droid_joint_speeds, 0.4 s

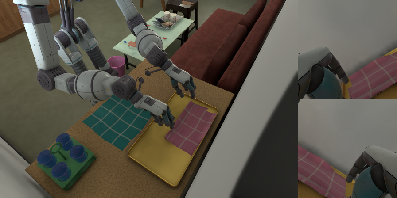R joints 20 20 -2 104 3 -46 19, 739 -337 76, 44 -6 -90, 89 -11 44, 23, tips 21 28 154, 22 88 155, 9 54 93. L joints 43 6 -48 90 -21 -57 51, 766 -133 79, 44 -6 -90, -89 11 -44, 23, tips 21 -28 153, 22 -88 155, 9 -54 93. Torso joints 524. Base. Camera 898 -771 811, -31 56 -77, 89 46 -2

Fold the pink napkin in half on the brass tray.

[0.09, 0.08, -0.01, 0.11, 0.17, -0.45, -0.03, 0.81, 0.000, 0.000, 0.000, 0.000, 0.000, 0.000, 0.000, 0.000, 0.000, 0.10, 0.00, 0.02, 0.11, 0.34, -0.36, -0.20, 0.80, 0.000, 0.000, 0.000, 0.000, 0.000, 0.000, 0.000, 0.000, 0.000, 0.000, 0.000, 0.000, 0.000]
